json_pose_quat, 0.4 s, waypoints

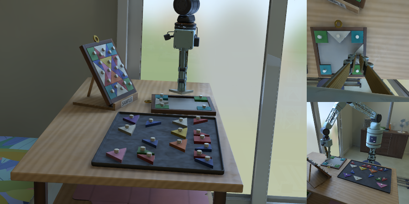R 827 -458 832, 0 0 -100, -9 -100 0, 13. Camera 863 1669 1293, 4 -97 -25, -100 -5 4
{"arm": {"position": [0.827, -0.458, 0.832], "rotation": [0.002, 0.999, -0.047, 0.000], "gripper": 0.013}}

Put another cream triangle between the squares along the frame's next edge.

{"arm": {"position": [0.827, -0.458, 0.812], "rotation": [0.001, 0.999, -0.048, 0.000], "gripper": 0.009}}
